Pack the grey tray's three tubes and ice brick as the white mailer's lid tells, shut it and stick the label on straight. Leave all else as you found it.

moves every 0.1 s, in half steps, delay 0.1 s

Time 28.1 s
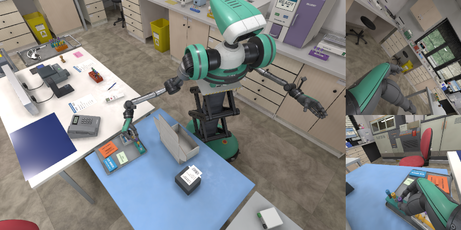C549 R433751420556569453436500423002t515534624i516557626m507544568r490540560l479539554e491718506 L699711435481505402403484518096t515512623i521394624m504394625r487393622l472396602e637710557

R500478500m500500497r500501497l500501498
R500458500
R497450504505502504500m500500497l500501498
R494458506512506509500
R489476509519510514500m500501498r499501499l500501499
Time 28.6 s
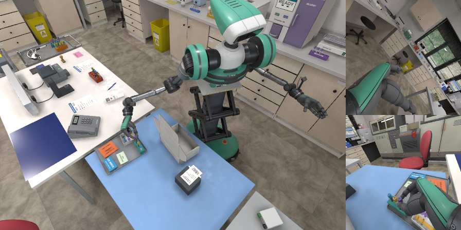C549 R432742421553572455434501424002t515534624i516557626m507544564r490541557l478541552e490716509 L699711435481505402403484518096t515512623i521394624m504394625r487393622l472396602e637710557

R484494509525512520500
R483504510527514524500
R483506510529514523500r500502499
R485506511529514523500
R484506509530514525500
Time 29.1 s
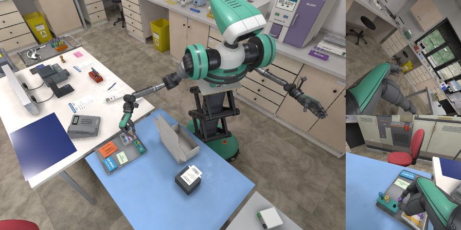C549 R427743424534589469426505433002t515534624i516557626m507545563r490543556l478542551e488713513 L699711435481505402403484518096t515512623i521394624m504394625r487393622l472396602e637710557

R484508509530514525500
R483506510530514525500
R483508510529514523500
R483508510529514523500
R483508510529514523500
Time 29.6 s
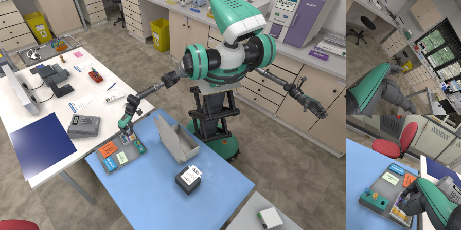C549 R422746427512599490417504444002t515534624i516557626m507545563r490543556l478542551e485711514 L699711435481505402403484518096t515512623i521394624m504394625r487393622l472396602e637710557

R484510509529514523500
R488518507525512520500
R490522503519508517500
R495516503510504510500
R497508502
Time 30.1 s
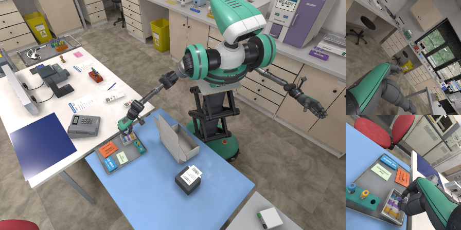C549 R419750429496600508413500451002t515534624i516557626m507545563r490543556l478542551e483711511 L699711435481505402403484518096t515512623i521394624m504394625r487393622l472396602e637710557

hold
hold
hold
R499506503495500496500
R497516504490500494500
R497522506486500492500
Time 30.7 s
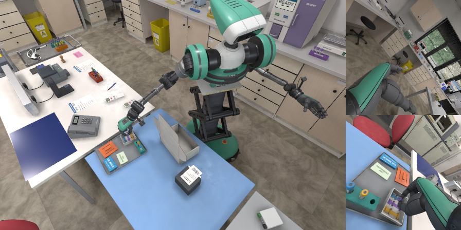C549 R418751429498600505413501452002t515534624i516557626m507545563r490543556l478542551e484711512 L699711435481505402403484519096t515512623i521394624m504394625r487393622l472396602e637710557

R496524505484500493500
R498522501487500493500
R503522496491500496500
R505522493
R504522491
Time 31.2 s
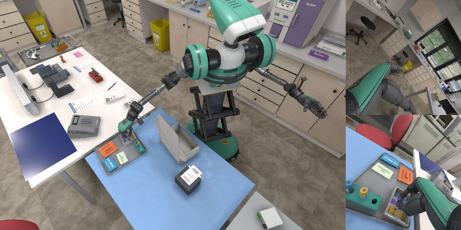C549 R418757429502600496413500451002t516534624i516556626m507545563r490543556l478542551e487713512 L699711435481505402403484518096t515512623i521394624m504394625r487393622l472396602e637710557

R503514494
hold
hold
hold
Rt500507498i501493498
Rt501500500i500499500
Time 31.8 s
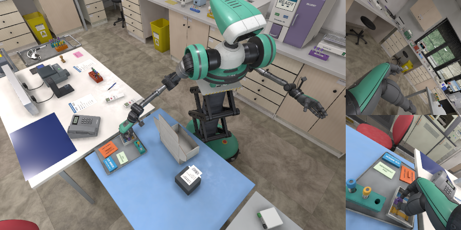C549 R419759428502600496413500452002t516534624i516556626m507545563r490543556l478542551e487713512 L699711435481505402403484519096t515512623i521394624m504394625r487393622l472396602e637710557

Rt500499500i500501500
Rt500498500i500501500
Rt500498500i500502500
Rt500497500i500503500
hold
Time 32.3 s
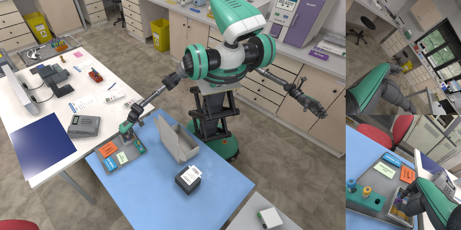C549 R419759428502600496413500452006t515531625i516559626m507545563r490543556l478542551e487713512 L699711435481505402403484518096t515512623i521394624m504394625r487393622l472396602e637710557

Rt500500499i499504500m500499505r500498504l500499501
R500500500t500502500m500499504r500499504l501498505
Rm500499508r500498507l500499504
Ri500500499m500500504r500500504l500499503
Rm499501504r500500503l500500502
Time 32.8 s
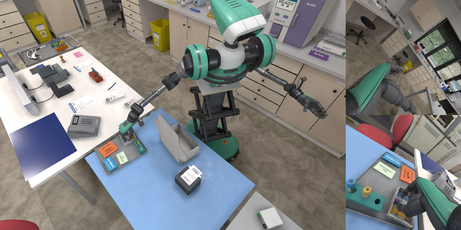C549 R419759428502600496413500452008t516531625i515563626m507543569r490541562l478540555e487713512 L699711435481505402403484518096t515512623i521394624m504394625r487393622l472396602e637710557

Rm499500502r500500502
Rm500500502r500500502l501500502
Rm500500502r500500502
R500496500t500497500i500503500m500500502r500500502l500500502
R505480497494500497500t500495500i500504500r500499501
R510464494484502493500m500500501r500499501l500500501
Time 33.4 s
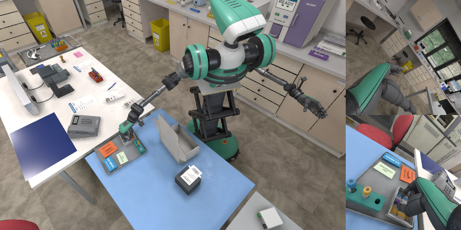C549 R419757428503600495413500452011t515529625i516565625m506544574r490541566l478540559e487713512 L699711435481505402403484518096t515512623i521394624m504394625r487393622l472396602e637710557

R524462489472502486500m500500501
R531468482461502478500
R538474479453502473500
R540476478450504473500
R540476478450504475500
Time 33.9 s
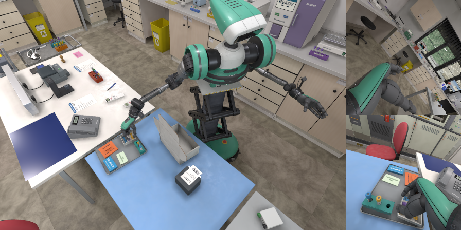C549 R428749422520591463411500454014t515526625i515567625m506544574r490540566l478540559e496716515 L699711435481505402403484518096t515512623i521394624m504394625r487393622l472396602e637710557

R538476479451504474500
R535480481457502476500
R530484483464502481500
R516492489478502489500
R506496494491500496500
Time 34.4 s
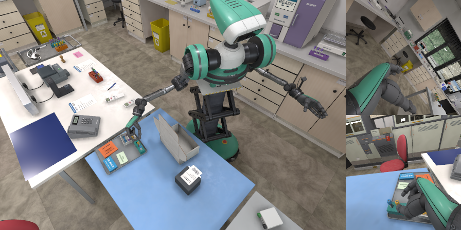C549 R436744417532569435410500456014t515526625i515567625m506544574r490540566l478540559e505719515 L699711435481505402403484518096t515512623i521394624m504394625r487393622l472396602e637710557

hold
hold
hold
R504512495
R506526490
R508534486
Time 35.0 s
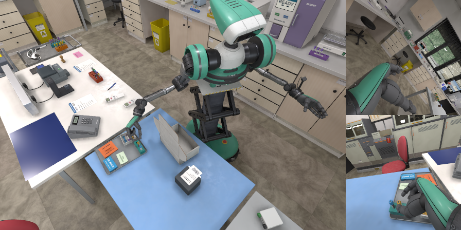C549 R436745416533569435410501456014t515526625i515567625m506544574r490540566l478540559e505719514 L699711435481505402403484518096t515512623i521394624m504394625r487393622l472396602e637710557

R507530487
R504520491
hold
R500500500
hold
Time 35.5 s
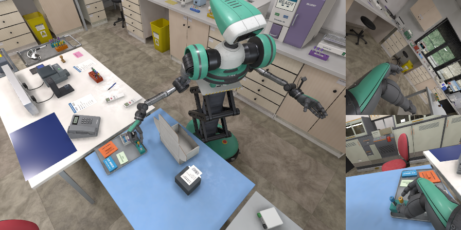C549 R438751414533569435410501456014t515526625i515567625m506544574r490540566l478540559e506720513 L699711435481505402403484519096t515512623i521394624m504394625r487393622l472396602e637710557

hold
Rt500506500i500496500
hold
Rt500506500i500496500
Rt500505500i500496500
Rt499505500i500496500
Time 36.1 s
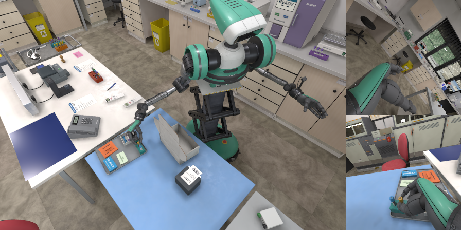C549 R438751414532569435410501456005t516533625i516562625m506544574r490540566l478540559e506720513 L699711435481505402403484518096t515512623i521394624m504394625r487393622l472396602e637710557

Rt499505500i500496500
Rt500502499i500499500
Rt501506498i501494498m500500499r500500499
Rt501510496i502489496m500500497r500500497l501500498
Rt501513496i502487496
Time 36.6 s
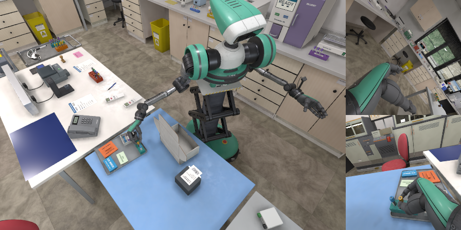C549 R438751414532569435410501456002t515536624i516560625m506544573r490540565l479540559e506720513 L699711435481505402403484518096t515512623i521394624m504394625r487393622l472396602e637710557

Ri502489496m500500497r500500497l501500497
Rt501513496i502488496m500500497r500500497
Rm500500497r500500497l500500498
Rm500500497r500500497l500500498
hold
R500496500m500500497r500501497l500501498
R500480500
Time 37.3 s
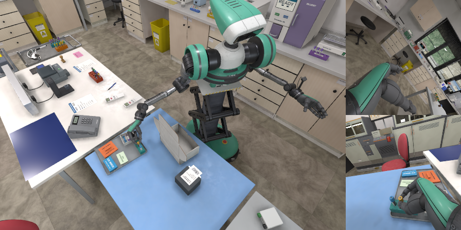C549 R438751414532569435410501456001t515536624i516559625m506544568r490540560l479540554e506720513 L699711435481505402403484518096t515512623i521394624m504394625r487393622l472396602e637710557

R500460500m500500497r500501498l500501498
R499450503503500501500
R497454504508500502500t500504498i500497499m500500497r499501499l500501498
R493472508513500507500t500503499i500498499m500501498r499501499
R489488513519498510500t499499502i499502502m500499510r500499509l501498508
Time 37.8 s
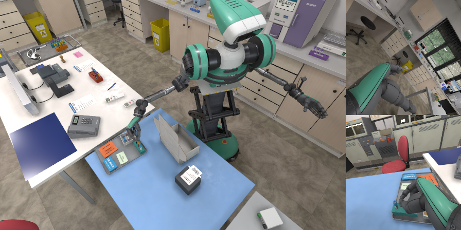C549 R437741415532571437410501456000t515542622i517554623m507544564r490541557l478541551e503719514 L699711435481505402403484518096t515512623i521394624m504394625r487393622l472396602e637710557

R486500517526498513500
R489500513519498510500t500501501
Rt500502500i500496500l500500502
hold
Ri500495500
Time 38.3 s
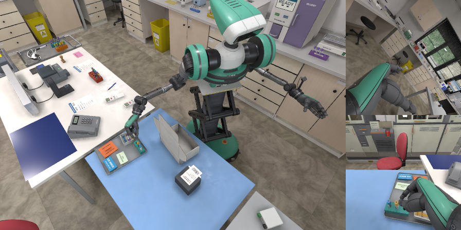C549 R435741418527581448411501455000t515542624i516555626m507543574r490540566l479539560e500717515 L699711435481505402403484518096t515512623i521394624m504394625r487393622l472396602e637710557

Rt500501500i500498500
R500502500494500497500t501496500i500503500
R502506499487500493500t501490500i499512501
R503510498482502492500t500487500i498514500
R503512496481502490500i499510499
